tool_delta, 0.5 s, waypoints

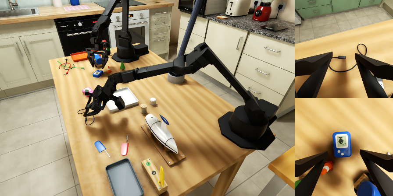R -307 501 1004, -7 97 -23, -95 1 32, 66. L -263 507 581, -65 75 -9, -13 1 99, 46. Camera 553, 0 60 80, 100 0 0

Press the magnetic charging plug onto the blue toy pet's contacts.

R494496530498503498500 L482496520502500497481
